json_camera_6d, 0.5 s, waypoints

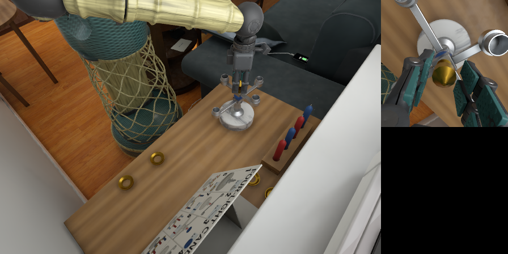R 173 -153 794, 9 60 80, -12 80 -59, 40. Base. Camera 752, -9 -60 -80
{"arm": {"position": [0.173, -0.153, 0.794], "rotation": [0.989, 0.044, -0.143, -0.120, 0.799, -0.589], "gripper": 0.040}, "base": [0.000, 0.000, 0.000]}

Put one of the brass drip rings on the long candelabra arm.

{"arm": {"position": [0.173, -0.153, 0.794], "rotation": [0.985, -0.172, 0.016, 0.146, 0.782, -0.606], "gripper": 0.040}, "base": [0.000, 0.000, 0.000]}
